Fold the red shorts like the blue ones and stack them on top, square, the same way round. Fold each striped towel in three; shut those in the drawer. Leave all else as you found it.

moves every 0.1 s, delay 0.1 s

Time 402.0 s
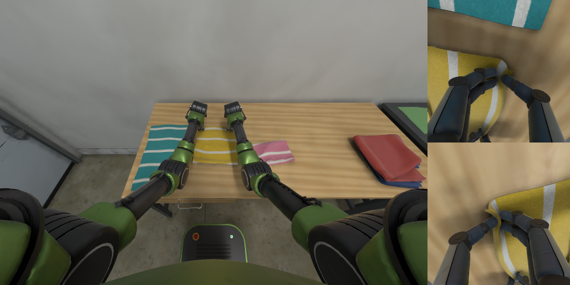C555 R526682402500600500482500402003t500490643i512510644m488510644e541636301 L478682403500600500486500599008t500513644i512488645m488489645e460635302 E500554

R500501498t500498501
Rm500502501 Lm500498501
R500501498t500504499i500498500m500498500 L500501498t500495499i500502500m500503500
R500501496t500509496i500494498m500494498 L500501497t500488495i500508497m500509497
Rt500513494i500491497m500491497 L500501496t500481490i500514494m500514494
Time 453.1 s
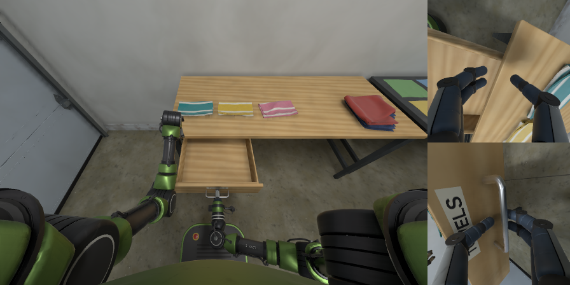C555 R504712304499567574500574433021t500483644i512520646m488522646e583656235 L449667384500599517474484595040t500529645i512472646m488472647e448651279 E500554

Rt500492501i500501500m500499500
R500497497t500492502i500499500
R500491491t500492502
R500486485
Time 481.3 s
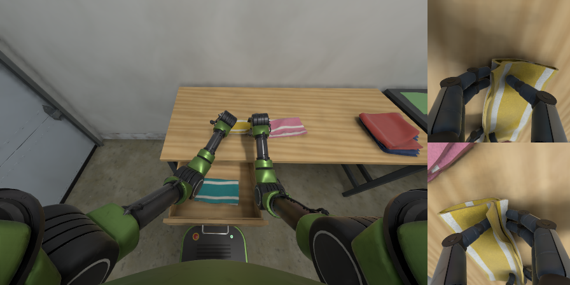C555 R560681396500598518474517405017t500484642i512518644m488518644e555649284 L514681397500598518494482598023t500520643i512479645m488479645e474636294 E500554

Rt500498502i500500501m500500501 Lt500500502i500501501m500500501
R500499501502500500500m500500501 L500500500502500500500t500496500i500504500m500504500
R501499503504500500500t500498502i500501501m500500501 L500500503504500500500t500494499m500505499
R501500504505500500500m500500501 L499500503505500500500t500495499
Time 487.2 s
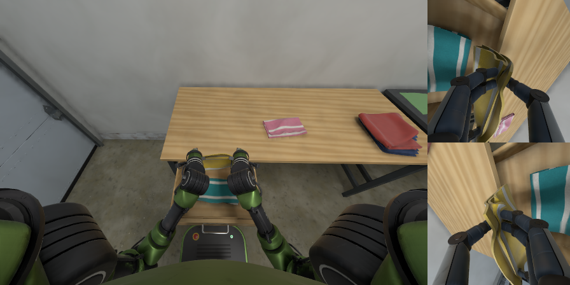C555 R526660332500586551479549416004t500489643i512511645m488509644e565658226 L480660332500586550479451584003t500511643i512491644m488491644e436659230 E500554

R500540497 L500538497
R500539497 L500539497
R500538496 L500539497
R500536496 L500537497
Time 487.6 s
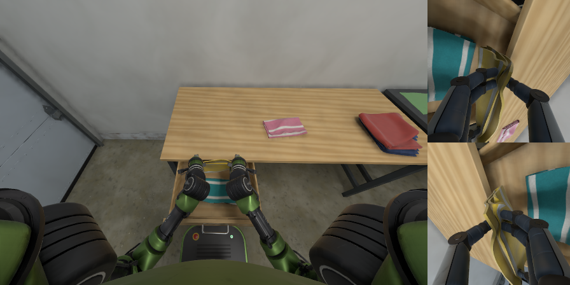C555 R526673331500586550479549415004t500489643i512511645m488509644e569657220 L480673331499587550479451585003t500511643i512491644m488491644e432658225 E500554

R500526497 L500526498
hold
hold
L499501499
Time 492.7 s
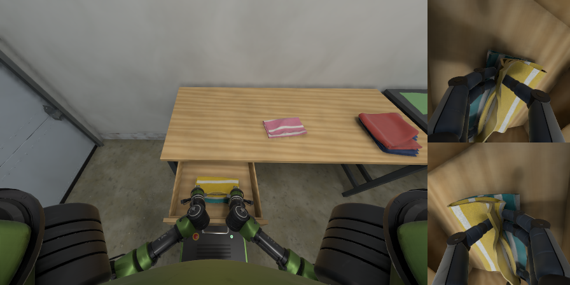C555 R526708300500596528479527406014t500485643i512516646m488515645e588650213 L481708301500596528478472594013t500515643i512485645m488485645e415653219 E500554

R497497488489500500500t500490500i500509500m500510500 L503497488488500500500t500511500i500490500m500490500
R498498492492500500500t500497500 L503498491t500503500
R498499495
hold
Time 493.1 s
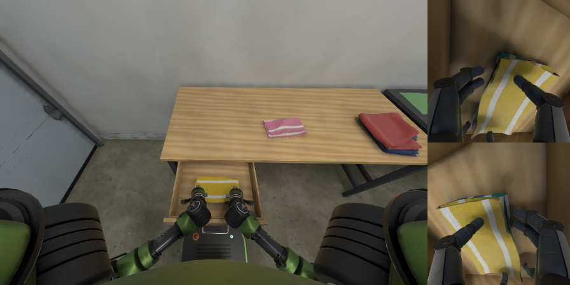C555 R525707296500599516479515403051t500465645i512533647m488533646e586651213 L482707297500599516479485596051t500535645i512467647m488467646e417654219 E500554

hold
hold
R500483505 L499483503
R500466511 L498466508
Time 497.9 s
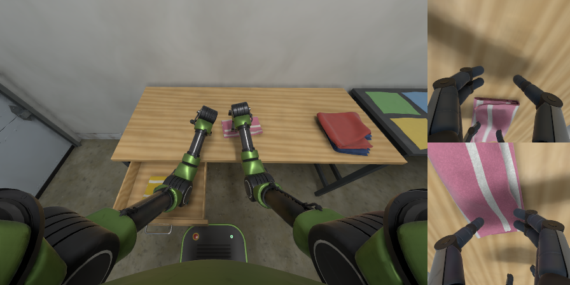C555 R531670399500599514492514401050t500466646i512533647m488533646e541644292 L487670391500599515474486595050t500534646i512467647m488467646e459644288 E500554

B500442500
B499447500
B499454500
B500462499
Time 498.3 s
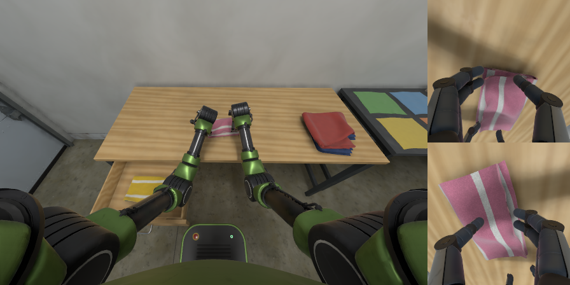C555 R530670399499599514492514401050t500466646i512533647m488533646e542644292 L487670391500599515474486595050t500534646i512467647m488467646e460644288 E500554

B500471499
B500480500
B500490500
hold
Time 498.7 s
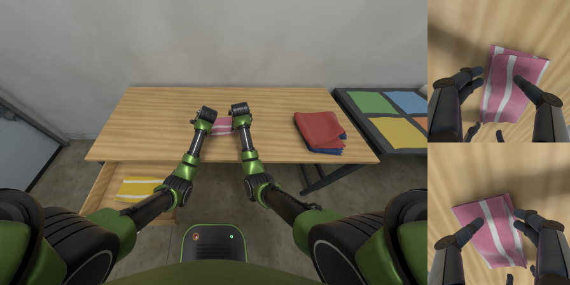C555 R530670399499599515492514401050t500466646i512533647m488533646e543644292 L486670391499599515474486595050t500534646i512467647m488467646e461644288 E500554

hold
hold
hold
hold
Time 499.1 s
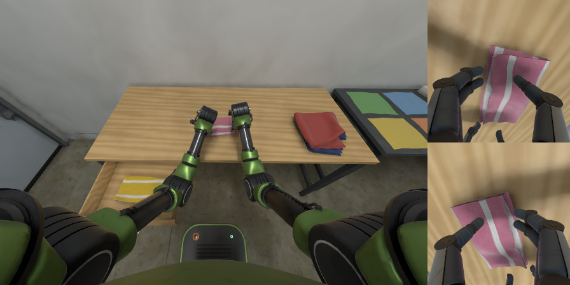C555 R531670399500599515492515401050t500466646i512533647m488533646e545644292 L487670391500599515474486595050t500534646i512467647m488467646e464644288 E500554

hold
hold
hold
R498507498t500498500i500502500m500502500 L498507498t500502500i500498500m500498500
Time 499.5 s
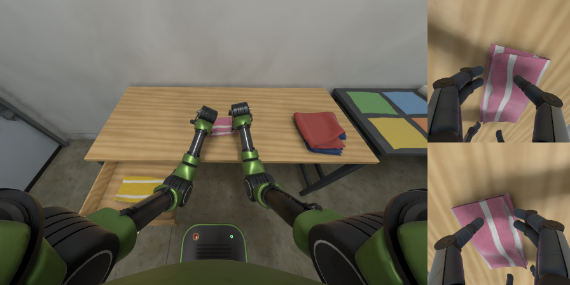C555 R531670399500599515492514401050t500466646i512533647m488533646e545644292 L487670391500599515474486595050t500534646i512467647m488467646e463644288 E500554

R496515497 L497514498
R494522496 L496521497499501500500
R494522496500499500500 L495522498
R496521496 L496522498
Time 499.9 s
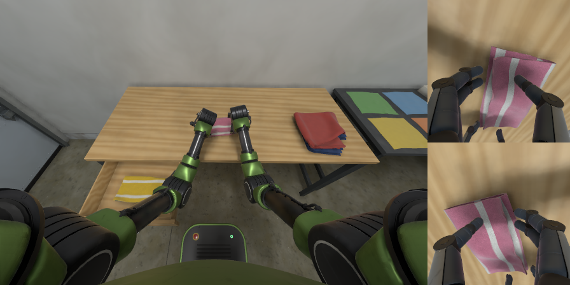C555 R530675398500599514492514401054t500464646i512535647m488535646e545644291 L486675390500599514474486596053t500536646i512465646m488465646e462645287 E500554

R498518497 L498519498
R499512498500500500500 L499512499
hold
R500502499
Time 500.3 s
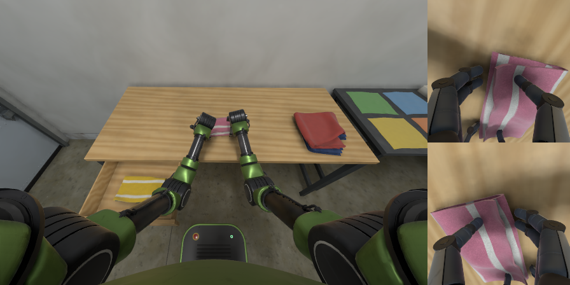C555 R529681398500599514493514401054t500464646i512535647m488535646e545646289 L486681390500599514474487596054t500536646i512465646m488465646e462646286 E500554

hold
L500500499
hold
R500500501501500500500t500505500i500495500m500495500 L499500501501500500500t500495500i500505500m500505500
R500500504503500500500 L499500504503500500500
R500500505t500505500 L498500505504500500500t500495500i500505500m500505500
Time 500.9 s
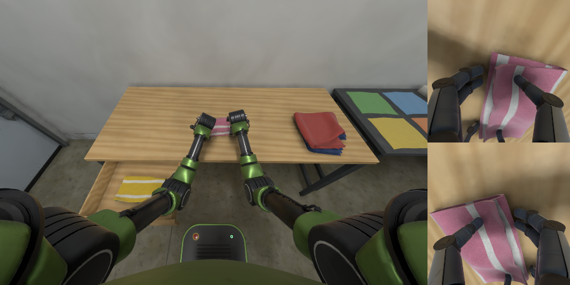C555 R529681398500599515493515401051t500465646i512533646m488533646e545646289 L486681391500599515474486596050t500534646i512467647m488467646e462646286 E500554

R500500504503500500500t500501500i500499500m500499500 Lt500499500i500501500m500501500
Rt500509498i500493499m500493499 Lt500494498i500505499m500505499
Rt500518495i500486497m500486497 Lt500489497i500509498m500509498
Rt500520493i500484496m500484496 Lt500486496i500511498m500510498
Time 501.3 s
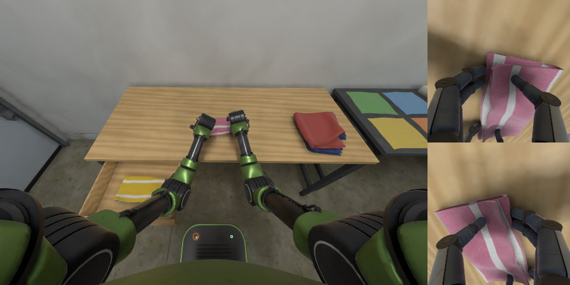C555 R529681400500598517493517402039t500472645i512528646m488528646e545646289 L485681392500598518474483595040t500529645i512471646m488471646e461646286 E500554

Rt500513497i500489498m500489498 Lt500490498m500508499
Rt500504500i500496500m500495500 Lt500496500i500504500m500504500
Rt500498503i500500502m500499502 Li500501501
R501499498t500497503i500501502 Lt500501502m500500501
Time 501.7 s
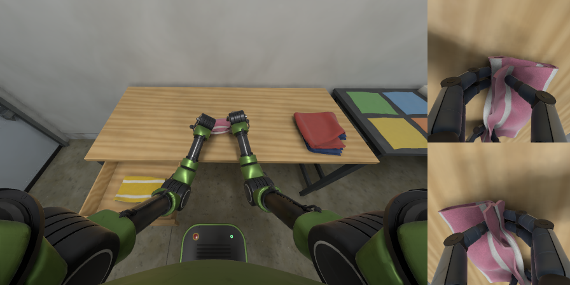C555 R529681400500598518493518402013t500486641i512516644m488517644e545646289 L485681392500598518474483595022t500519643i512480645m488480645e461647285 E500554

Rt500497502m500500501 L500499498t500502502i500500501m500499501
Rt500498502
Rt500498501
Rt500498501i500501500
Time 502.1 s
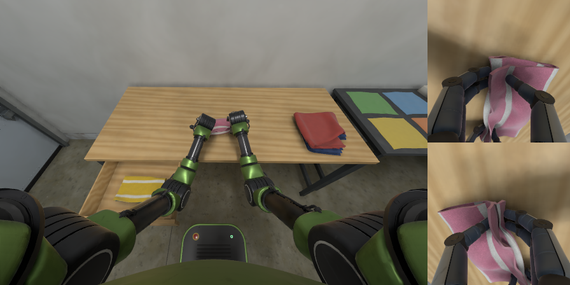C555 R529681399500598518493518402017t500483644i512517646m488517646e545646289 L485681392500598518474483595024t500520645i512479646m488479646e461647285 E500554

Ri500501501m500500501
Rt500498501m500501501
L499500500i500499500
R500499502502500500500t500497501i500501500m500501500 L499500502502500500500t500501500
R500499504505500500500t500496501i500503500m500503500 L498500504505500500500t500502501
Rt500495501i500504500m500503500 Lm500499501
Rm500503500 Lt500502501
Rt500496500 Lt500502500
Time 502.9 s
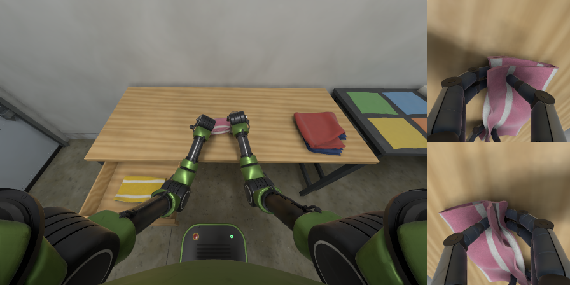C555 R529681400500598521493521403024t500479645i512520646m488520647e545646288 L485681393500598521474480594026t500522645i512478646m488478646e461647284 E500554

Rt500497500 Lt500502500i500500501
hold
L500499500
hold
R500500500
hold
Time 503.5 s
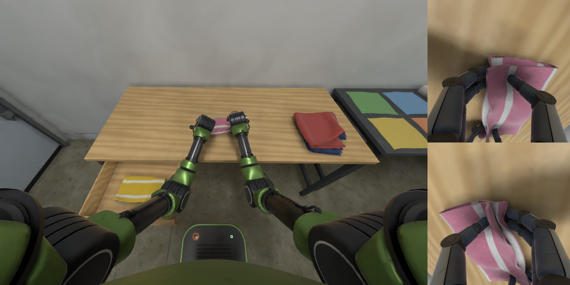C555 R529681401500598522493522403029t500476645i512522647m488522647e545647288 L485681393500598522474479594029t500523645i512478647m488478647e461647284 E500554

Rt500500501
R500500500 Li500500499
Rt500501501
hold
hold
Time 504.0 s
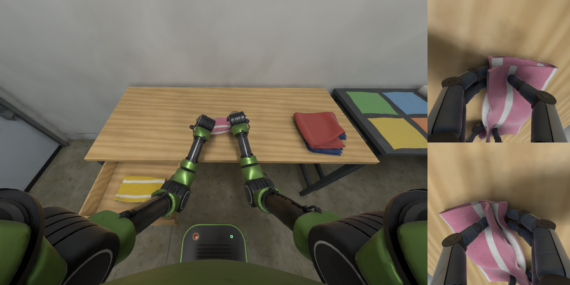C555 R529681401500598522493522403028t500477646i512522646m488522647e545646288 L485681393500598522474479594029t500523645i512478646m488478647e461647284 E500554

hold
R500500501504500500500t500505499i500495500m500495500 L499500501505500500500t500496500i500504500m500506499
R500500503508500500500 L499500503508500500500
R500500502508500500500m500495500 L499500503508500500500t500495500m500505500
Rt500509497i500495498m500494498 Lt500497499m500502500
Rt500516494i500490496m500489496 Lt500488496i500508498m500509498
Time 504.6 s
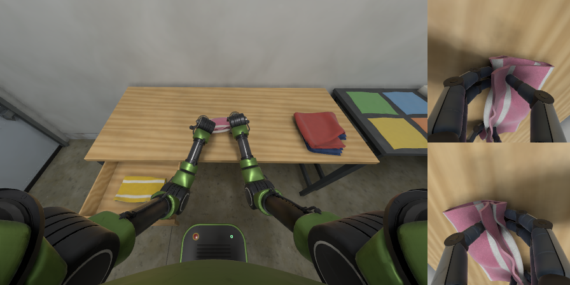C555 R529681402500596528493528404020t500481645i512518646m488518647e545648286 L485681394500596528474473593021t500520645i512481646m488482646e460648282 E500554

Rt500517494i500489496m500488496 Lt500481492i500514495m500515494
Rt500510496i500493498m500492497 Lt500484494m500513495
Rt500504499i500497500m500495499 Lt500490496i500509497m500509496
Rt500503499i500498500m500496499 Lt500493498i500508498m500507498
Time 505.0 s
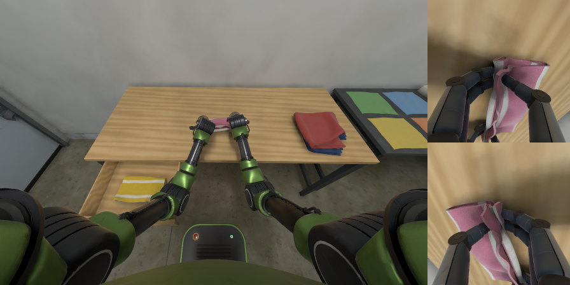C555 R529681402499596530493529405007t500489643i512513645m488514646e545648285 L485681394500596530474471592010t500512643i512485645m488487645e460649282 E500554

Rt500510496i500492498m500491497 Lt500486494i500513496m500513495
Rt500517492i500486495m500485494 Lt500483492i500516494m500515494
R500500500t500518491i500486494 Lm500516493
Rm500485494 Lt500483492i500516494
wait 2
R500490499502500500500 L499490499502500500500
R500480498504500500500 L499480499504500500500
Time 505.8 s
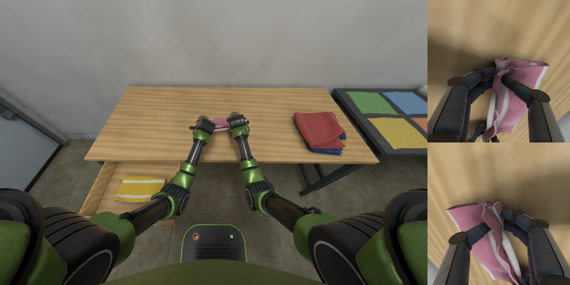C555 R529681402499596530493529405005t500490643i512511645m488512645e545648285 L485681394500596530474471592007t500511643i512487645m488488645e460649282 E500554

R500471498505500500500 L499472499505500500500
R499468497506500500500 L499469499506500500500
R498468494506501500500 L498468497506500500500t500483492
R497470490506502501500m500486494 L497469495506501501500
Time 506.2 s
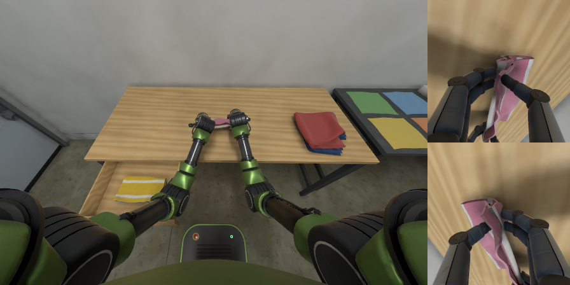C555 R529672402499594535493535407004t500490643i512511645m488512645e545649284 L484672394500594535475466591006t500511643i512488645m488489645e460649281 E500554

R496470488505503501500 L495470493505501501500
R496470487505503501500 L495470493505501501500
R496470487505503501500i500487495 L495470492505501500500
R496471486505503501500 L494471492505501500500
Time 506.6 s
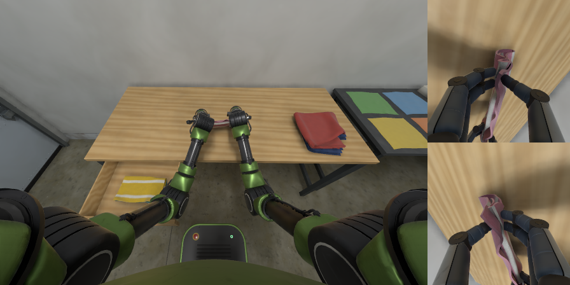C555 R528662398499591541489540409004t500490643i512511644m488512645e545650282 L483662393499591541476460589006t500511643i512488645m488489645e460650279 E500554

R494475480505502501500 L493475487505501500500
R492480474504502501500 L491480481505501500500
R491484469504503501500 L490484476504501501500
R490485468504503501500 L490486474504501501500
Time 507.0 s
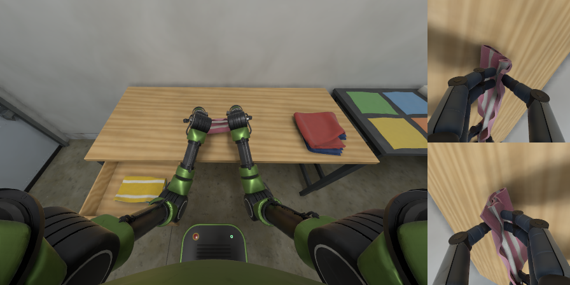C555 R526655392499589545486545412004t500490643i512511644m488512645e545652278 L481655389500589546477456587006t500511643i512488645m488489645e459651276 E500554

R490486468504503502500 L490486474504500501500
R491487470504502502500 L490487476504500500500
R494491478503502501500 L493490483
hold
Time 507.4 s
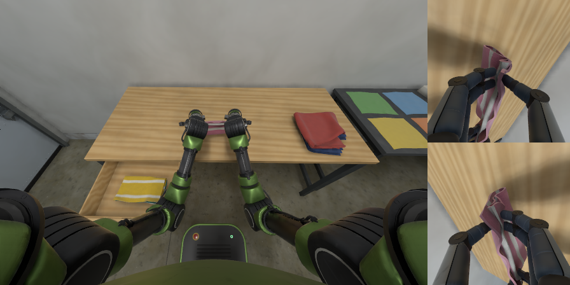C555 R523650382499587549483549414004t500490643i512511644m488512645e545655270 L478650381499587550478452585006t500511643i512488645m488489645e456654270 E500554

Rt500518491
hold
R500499499
hold
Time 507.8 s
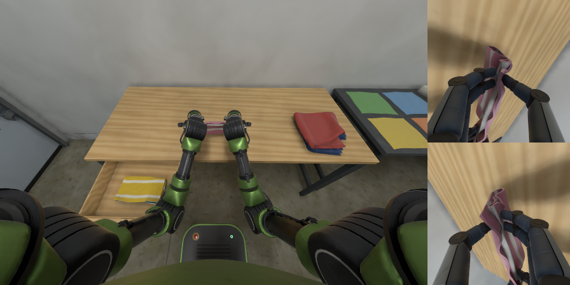C555 R522650380500586550482549415004t500490643i512511644m488512645e545655268 L477649380500587550477451584006t500511643i512488645m488489645e456655268 E500554

hold
hold
hold
B500505500
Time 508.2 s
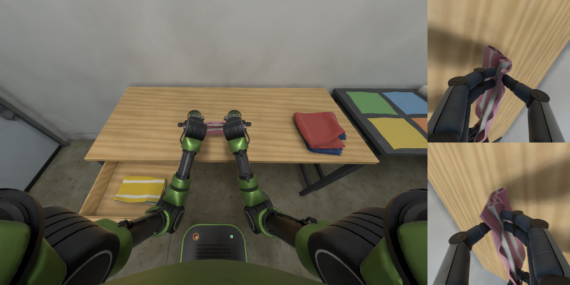C555 R522649380500586550482549415004t500490643i512511644m488512645e545655268 L477649380499587550477451584006t500511643i512488645m488489645e456655268 E500554

B500513500
R498499499500500500500 B500522500
R496499499 B500531500
B500540500
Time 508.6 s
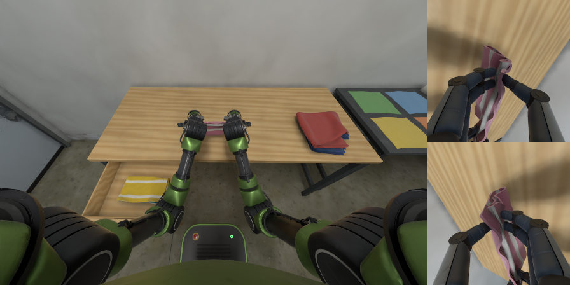C555 R521649380499587550482549415004t500490643i512511644m488512645e545655268 L476649380499587550478451584006t500511643i512488645m488489645e456655268 E500554

B500548500
B500554500
B500560500
B500564501
